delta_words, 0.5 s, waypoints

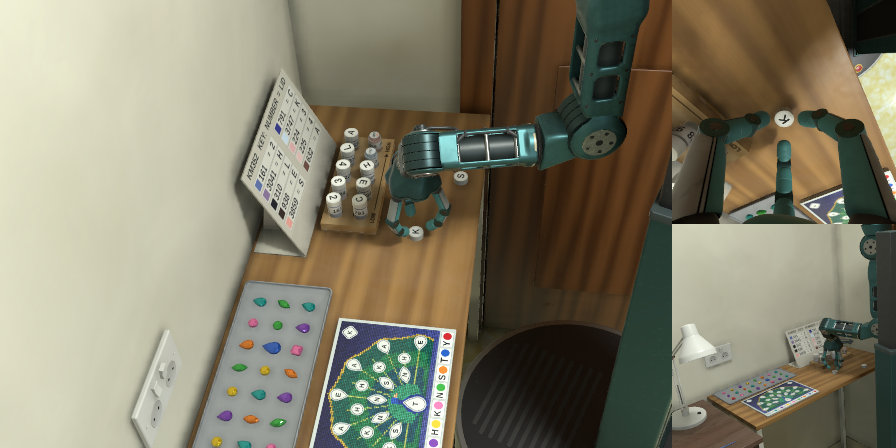R 32 1217 1111, 0 100 0, 23 0 -97, 38, tips 0 -28 152, 24 14 152, -23 13 152. Base. Camera 1258, -7 74 67, 100 9 0

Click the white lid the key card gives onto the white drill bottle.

R right 1 down 21 tipaway 0 close 6t500504500i496498500m503498500 B500500500
